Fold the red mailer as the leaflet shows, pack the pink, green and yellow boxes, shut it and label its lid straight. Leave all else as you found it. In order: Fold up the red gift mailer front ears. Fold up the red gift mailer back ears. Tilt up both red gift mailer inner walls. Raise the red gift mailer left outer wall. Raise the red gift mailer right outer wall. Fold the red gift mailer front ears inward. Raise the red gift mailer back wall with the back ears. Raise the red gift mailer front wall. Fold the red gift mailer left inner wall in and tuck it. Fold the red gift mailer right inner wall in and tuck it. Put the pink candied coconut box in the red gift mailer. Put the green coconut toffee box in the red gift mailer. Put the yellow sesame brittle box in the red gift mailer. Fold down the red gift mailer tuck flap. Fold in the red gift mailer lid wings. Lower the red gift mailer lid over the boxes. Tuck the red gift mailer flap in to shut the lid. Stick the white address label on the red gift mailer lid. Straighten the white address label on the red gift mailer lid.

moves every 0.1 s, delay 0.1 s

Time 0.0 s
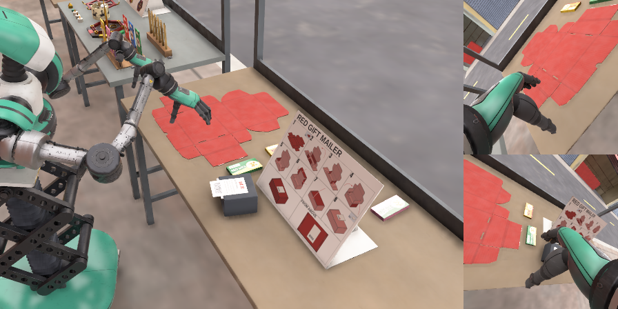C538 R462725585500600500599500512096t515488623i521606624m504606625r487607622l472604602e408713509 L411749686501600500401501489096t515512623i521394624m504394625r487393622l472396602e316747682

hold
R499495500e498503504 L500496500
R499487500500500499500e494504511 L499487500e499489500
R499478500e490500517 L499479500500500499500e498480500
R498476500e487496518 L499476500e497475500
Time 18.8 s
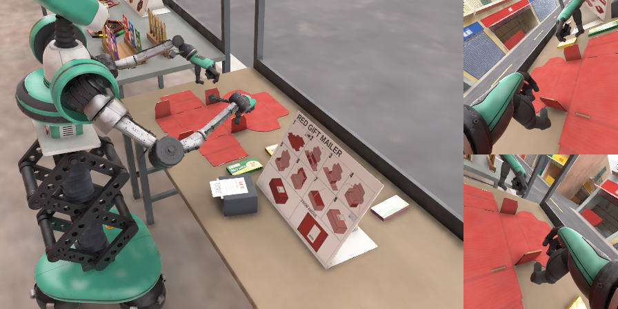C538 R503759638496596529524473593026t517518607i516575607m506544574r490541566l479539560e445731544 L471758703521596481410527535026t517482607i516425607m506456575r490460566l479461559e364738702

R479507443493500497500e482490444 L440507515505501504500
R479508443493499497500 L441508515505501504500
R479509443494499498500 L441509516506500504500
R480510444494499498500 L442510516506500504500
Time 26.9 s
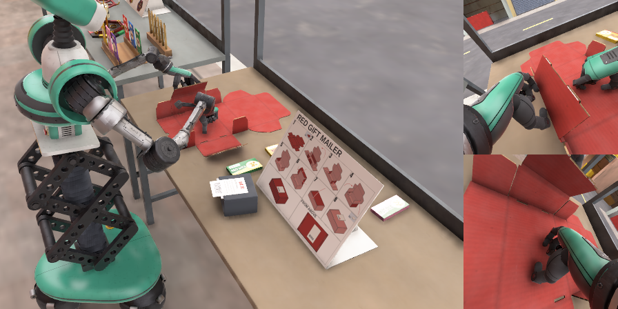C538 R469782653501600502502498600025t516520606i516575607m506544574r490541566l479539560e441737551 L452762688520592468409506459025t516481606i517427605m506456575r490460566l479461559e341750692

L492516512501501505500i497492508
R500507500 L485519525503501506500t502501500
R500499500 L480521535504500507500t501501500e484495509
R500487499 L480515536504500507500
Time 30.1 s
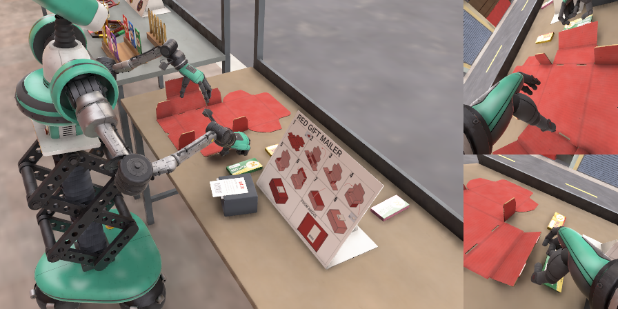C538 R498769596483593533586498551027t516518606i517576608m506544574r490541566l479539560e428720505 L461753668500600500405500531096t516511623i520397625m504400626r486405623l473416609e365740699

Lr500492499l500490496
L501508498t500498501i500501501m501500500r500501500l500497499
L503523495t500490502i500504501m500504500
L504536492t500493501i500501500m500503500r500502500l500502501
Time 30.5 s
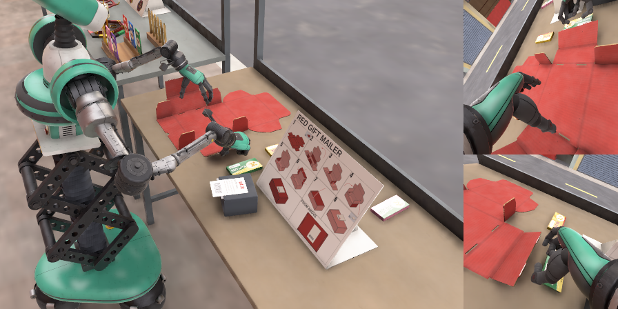C538 R498769596483593533586498551027t516518606i517576608m506544574r490541566l479539560e428720505 L461755668500600500405500530096t515511623i521397625m504394625r487396622l472400604e365740699

L504540490t500493501i500505500m500505500r500504500l500501501
L503537492i500504500m500506501r500504500
L501534496m500506500r500504500l500502501
R499504499503500501500 L500528499t500495500m500501500r500504500
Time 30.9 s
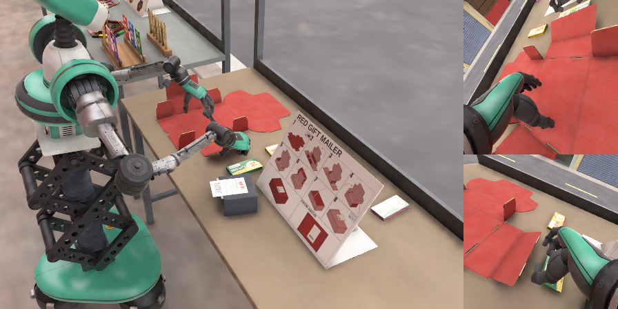C538 R498769596483593533586498551027t516518606i517576608m506544574r490541566l479539560e428720505 L463771664500600500405500531085t515502625i521403626m504401626r488401622l472402605e362744695

R499513498507500504500 L499521500t500483501i500507501m500503500
R498521501508501504500 L499513500t500498500i500501500m500501500
R497525506 L498510500t500504499
R494523515 Lt500506499i500497499m500502500
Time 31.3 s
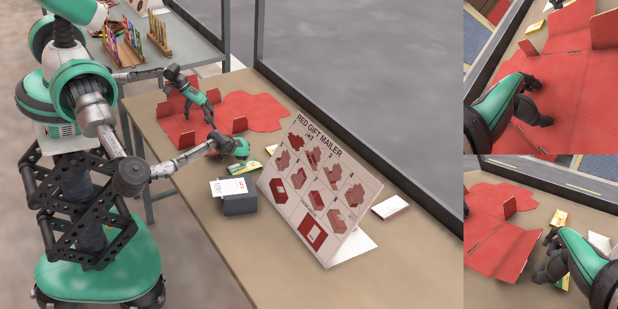C538 R497774596480589540586497550027t516518606i517576608m506544574r490541566l479539560e426722506 L463776664501600500405501530078t515498625i521407626m504403625r488404622l472403606e360746694

R490519524500500500500 Lt500506499i500497499
R487514528 L498510501t500506499
R487508526 Li500499500
R489504521 Lt500506499m501500501
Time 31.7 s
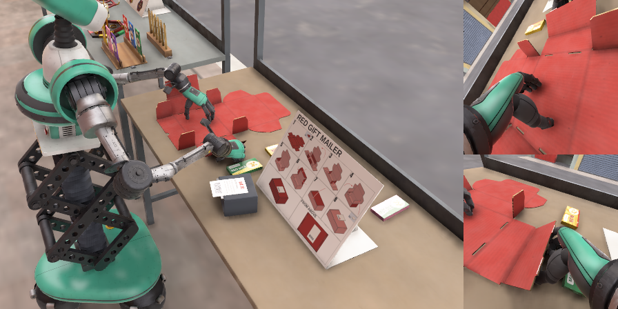C538 R493781605480589541586497550027t516518606i516576608m506544574r490541566l479539560e425729510 L463777664501600500405501530082t515500624i521403625m504405624r488404622l472403606e361746693

R492501516 Li500501500m501500502
R495499511t501500500
R497497508 Lt501505500
R497495507i499500500
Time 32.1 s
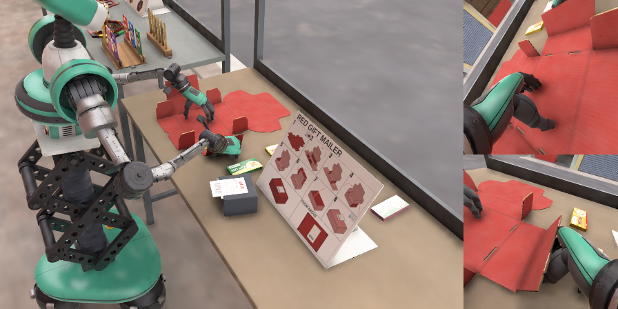C538 R490781611480589541586496550027t516518606i516576608m506544574r490541566l479539560e425733514 L463777664502600500405502530085t515504624i521404625m504404625r488404622l472403606e360746693

R497493507
R496490509 Lt501502500
R495487512 Lt501500500
R493485515 Lm501498502
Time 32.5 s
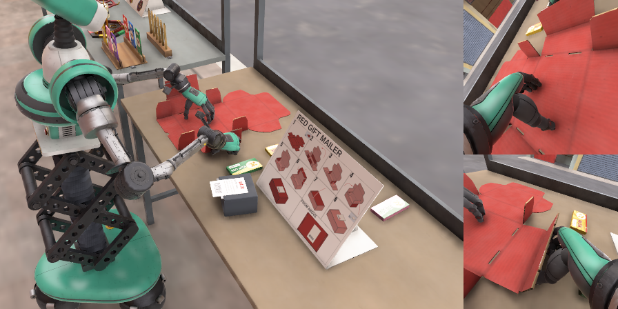C538 R489778613480589541587496549027t516518606i516575607m506544574r490541566l479539560e425733514 L463777664503600501405502530087t515507624i521404625m504406625r488404622l472403606e360746693

R492485517 Lt501497500
R490485519 Lt501496501
R489487521 Lt501495501m501496502
R488490523t500500501 Lt501494501
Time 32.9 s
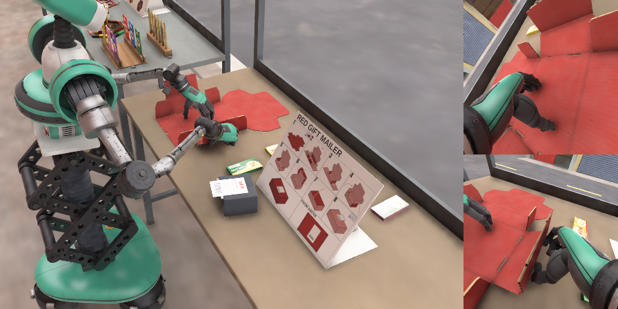C538 R487771618481589541587496549026t516519606i516575606m506544574r490541566l479539560e427733516 L463777664503600501405503530086t515507624i521404625m503406625r488404622l472403606e359746694

R487495525i499501502 Lt501494501
R486500526497499500500 Lt501494501m502495501
R487505526493499498500t500499501i499501503
R490510521491499498500 Lt501495501
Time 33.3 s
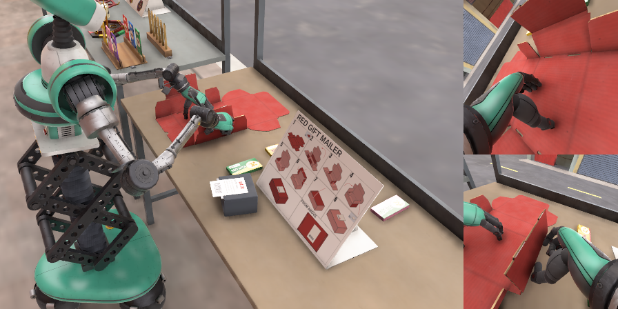C538 R483764626482590540587495550025t516519606i516575606m506544574r490541566l479539560e429735520 L463776664503600501405503530084t515504624i521404625m503405626r488404622l472403606e359746694

R494514512 Lt501495501m503496501
R498516505 L500510499499501503500
Lt500495501
Rt499498501
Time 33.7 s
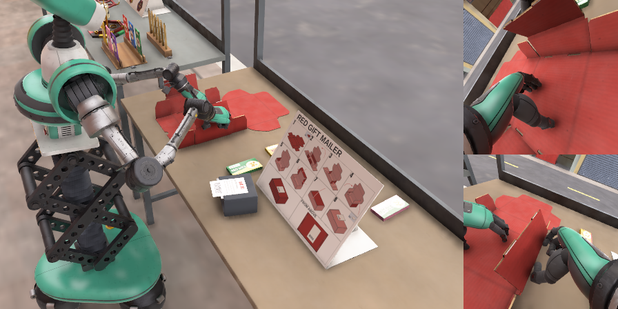C538 R481763630484592535586495551026t517519606i517575606m506544574r490541566l479539560e431737525 L462776665502600500405502530084t515503625i521404625m504403626r488404622l472403606e360746694

Rt498498502i499501504
R505518491496501500500
R512520477495501500500i499502504 Lt501495500m502498500
R517522466493500499500
R518519463493500499500 L501510499
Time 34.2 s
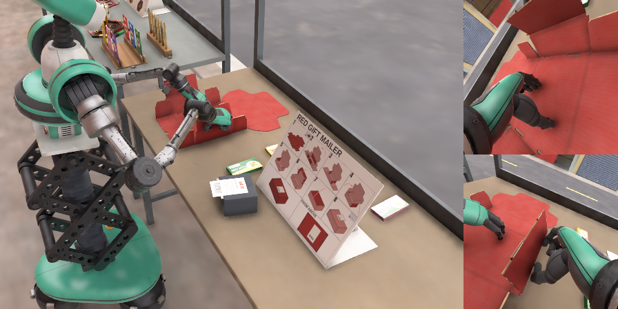C538 R483764625486593533586495550026t517518606i516574607m506544574r490541566l479539560e431735522 L462776664502600500405502530084t515503625i521404625m504403626r488404622l472403606e360746694

R517496466491500497500t500500499i499503503 Lm502498501
R516466471490500495500t501501499i500500499
R510446484488500494500i501499498 Lt500492501
R503442497487500494500i501498497
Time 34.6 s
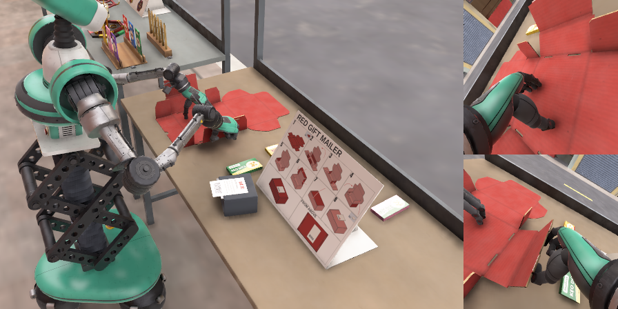C538 R490762611490597522586497551028t516517607i516577610m506544574r490541566l479539560e431728515 L463777664502600500405502530085t516504624i521404625m505404625r488404622l472403606e360746694

R500456504490500496500e521488513 Lt500492501
R500480503
Lt500492502m501497502
Lt499491502
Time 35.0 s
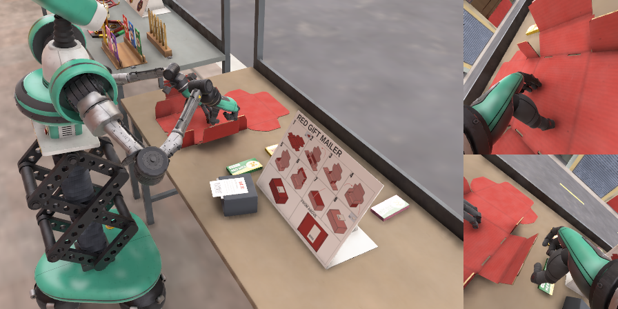C538 R490745610496599510586499551027t516518607i517575608m506544574r490541566l479539560e439723518 L463777665502600500405502530085t516504624i521404625m505404625r488404622l472403606e360746694

hold
Lm501497501
hold
R503502502 Lm500497501
hold
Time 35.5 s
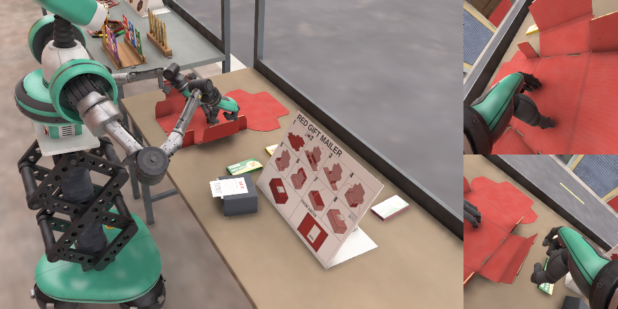C538 R490745610495599510586499551027t516518607i517575608m506544574r490541566l479539560e439723518 L463776664502600500405502530083t515502625i521404625m504404625r488404622l472403606e360746694

Lt499492500
hold
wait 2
Rt501499503i499504505m500500504r500499501 Lt500493501
Rt501491512i500513514m499503520r500498512l500499504
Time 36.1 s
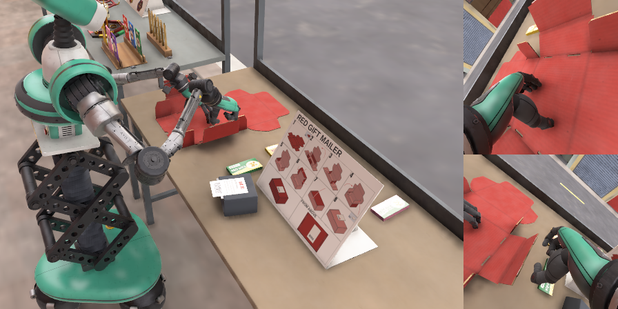C538 R491745610495599510586499551027t516518607i517575608m506544574r490540566l479539560e439723519 L463776664502600500405502530082t515501624i521404625m504404625r488404622l472403606e360746694

Rt501481517i502524517m498525543r499509538l500501525
Rt497475513i503525510m498548545r495544554l497523546 Lt500494501
Rt499479505i505516503m499558530r498566542l493558540
Rt499488500r499551519l492563518
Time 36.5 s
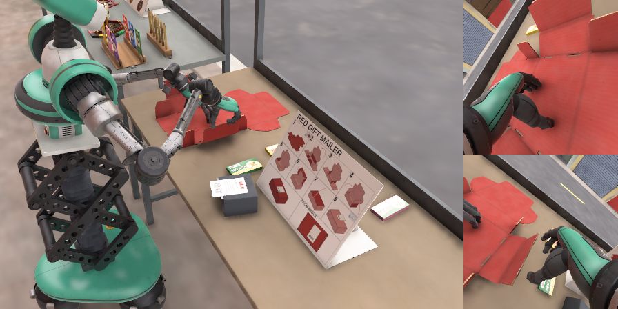C538 R491745610495599510586499551078t516496624i518602625m504575622r488561615l478546597e439723519 L463776664502600500405502530082t515501624i521404625m504404625r488404622l472403606e360746694

Rt500495499i502502500m500521501r501526501l495541499 Lm501496501
Rt499498499r500511498l499518494 Lt501495501
hold
R500501501500498500500t500501500r500504499l501503499
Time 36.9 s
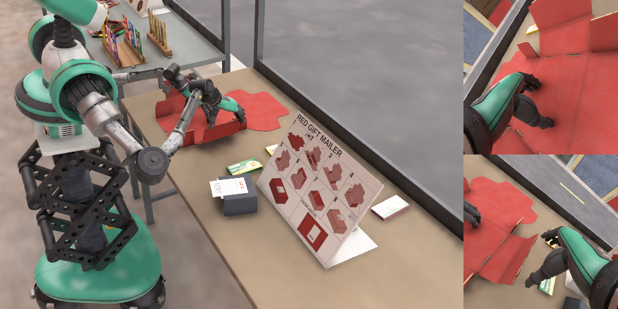C538 R491745610495599510586499551096t515489623i521606624m504606626r487603622l471602603e439723519 L463776664502600500405502530082t515501625i521404625m504404625r488404622l472403606e360746694

R495500502499490498500i500498501m500498500
R490500503498483495500t500503501i500497501m500497499r500497500l500498501
R488499503498479494500i500497501m500496500 Lt501496500
R487500504498478495500t500504501i500496501m500498500l500498501
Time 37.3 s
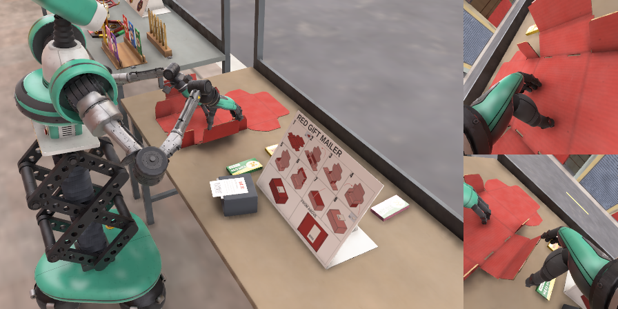C538 R489745611498600508579497561096t515490623i521604625m504605626r488605622l472602604e438722517 L463776664502600500405502530082t515501625i521404625m504404625r488404622l472403606e360746694

R488500504498478495500t500504501i500498501r500498500
R487500504498477495500t500510502i500496501m500499500r500496500l500499500
R487499503498478495500t500502500i500498500m500498500r500498500 Lm501495500
R487499504498478495500t500504501m500499500r500496500l499500500
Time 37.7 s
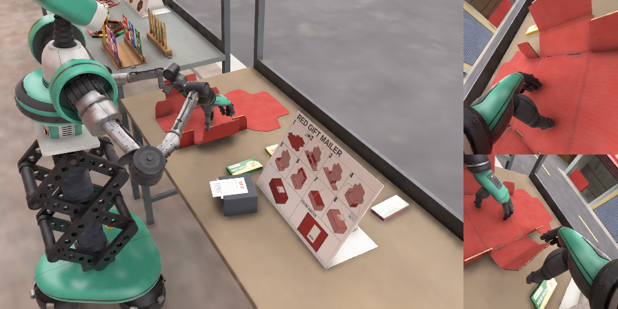C538 R482744613505600505552493585089t515497625i521600626m504602625r487600622l473597606e437719514 L463776664502600500405502530082t515502624i521404625m504404625r488404622l472403606e360746694

R487500504498478495500t500514501i500493501m500496500 Lt501497500
R488500503498478495500t500502500i500497500m500495500r500496500l499500500 Lt501497501
R488499503499478495500t500499499i500497500r500497500
R487499504499478495500t500495498i500500499m500495500r500496500l500499500 Lm500495501
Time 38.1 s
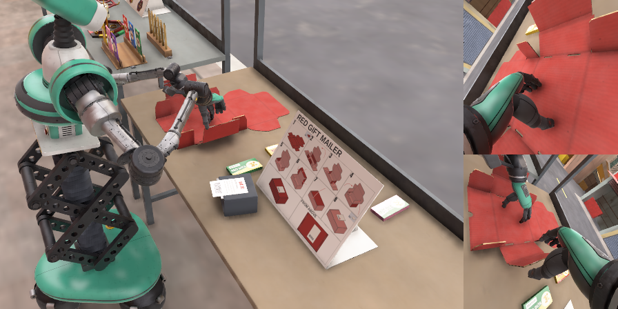C538 R477744614512599505522493597077t515504626i521594626m504598625r487597622l473595607e437718512 L463776664502600500405501530082t515502624i521404625m504404625r488404622l472403606e360746694

R487499504498478495500i500498499m500496500
R487499503498478495500t500505500i500499500m500498500r500496500l499500500
R487500503498478495500t500519501i500491501m500494500l499501500 Lt501498500
R487500503498478495500t500504500i500496500m500495500r500496500l499500500
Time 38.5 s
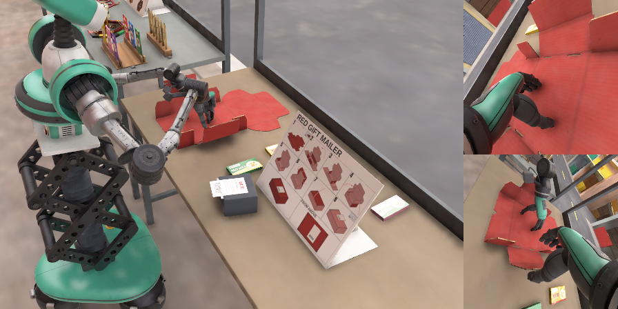C538 R471743615518598508491494599076t515503625i521593626m504594625r487593622l473591609e438717512 L463776664501600500405501530082t515501625i521404625m504404625r488404622l472403606e360746694

R487500503498478495500r500497500 Lm501495501
R484502504498479495500t500496499i500498499m500495500r500494500l500496501 Lm501494502
R472511505498484497500t500506500i500492500m500490500r500490500l500491501
R465517505499490498500t500510500i500489500m500488500r500488500l500494500 Lt501498501
